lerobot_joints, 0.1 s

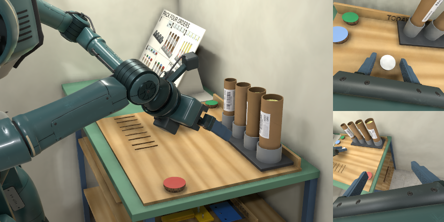R joints -3 66 7 117 -99 54 -15, 474 -328 262, 64 44 -64, 57 -82 1, 110. L joints 51 44 -90 90 0 -46 -89, 564 228 30, 77 0 -64, 0 -100 1, 60. Torso joints 480. Base. Camera 265 -1173 656, 15 91 -38, 98 -17 -3
{"right_j1.pos": -3.1, "right_j2.pos": 66.3, "right_j3.pos": 6.8, "right_j4.pos": 117.0, "right_j5.pos": -98.7, "right_j6.pos": 54.0, "right_j7.pos": -14.8, "right_grip.pos": 100, "left_j1.pos": 50.7, "left_j2.pos": 44.1, "left_j3.pos": -90.5, "left_j4.pos": 90.1, "left_j5.pos": -0.1, "left_j6.pos": -45.7, "left_j7.pos": -89.2, "left_grip.pos": 55, "t1.pos": 479.8, "forward.pos": 0.0, "left.pos": 0.0, "turn_left.pos": 0.0}

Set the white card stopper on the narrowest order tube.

{"right_j1.pos": -3.1, "right_j2.pos": 66.3, "right_j3.pos": 6.8, "right_j4.pos": 117.0, "right_j5.pos": -98.7, "right_j6.pos": 54.0, "right_j7.pos": -14.8, "right_grip.pos": 100, "left_j1.pos": 50.7, "left_j2.pos": 44.1, "left_j3.pos": -90.5, "left_j4.pos": 90.1, "left_j5.pos": -0.1, "left_j6.pos": -45.7, "left_j7.pos": -89.2, "left_grip.pos": 28, "t1.pos": 479.8, "forward.pos": 0.0, "left.pos": 0.0, "turn_left.pos": 0.0}
